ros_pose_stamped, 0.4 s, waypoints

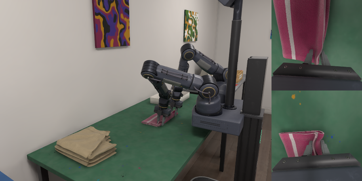R 393 -85 818, 14 0 -99, -99 1 -14, 27. L 394 130 819, 15 0 -99, -99 1 -15, 26. Base. Camera -261 1393 1416, 55 -80 -24, -83 -56 -2
right_pose: {position: {x: 0.3926, y: -0.0845, z: 0.8181}, orientation: {x: -0.702, y: 0.708, z: -0.052, w: 0.051}}
right_gripper: {position: 0.0268}
left_pose: {position: {x: 0.3942, y: 0.1298, z: 0.8185}, orientation: {x: -0.702, y: 0.708, z: -0.053, w: 0.055}}
left_gripper: {position: 0.0263}
base: {forward: 0.0000, left: 0.0000, turn_left: 0.000}

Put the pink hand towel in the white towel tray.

right_pose: {position: {x: 0.3981, y: -0.0843, z: 0.8163}, orientation: {x: -0.701, y: 0.707, z: -0.069, w: 0.063}}
right_gripper: {position: 0.0164}
left_pose: {position: {x: 0.3995, y: 0.1305, z: 0.8166}, orientation: {x: -0.701, y: 0.706, z: -0.069, w: 0.069}}
left_gripper: {position: 0.0158}
